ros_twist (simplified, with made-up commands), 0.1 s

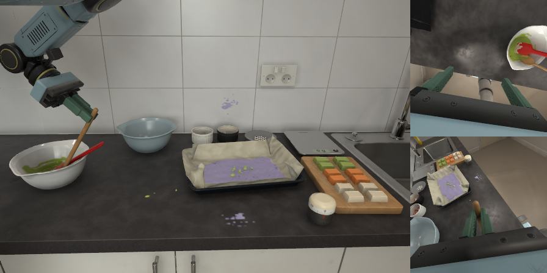R 399 -230 240, -20 -73 -65, -97 26 0, 11. L 400 171 312, 0 0 -100, 0 -100 0, 110. Camera -241 -494 463, 91 -3 -40, -3 -100 1

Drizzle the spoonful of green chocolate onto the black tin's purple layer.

right_twist: {linear: {x: 0.111, y: -0.081, z: -0.089}, angular: {x: 0.39, y: -0.04, z: 0.30}}
right_gripper: {position: 0.000}
left_twist: {linear: {x: 0.000, y: 0.000, z: 0.000}, angular: {x: 0.00, y: 0.00, z: 0.00}}
left_gripper: {position: 0.110}
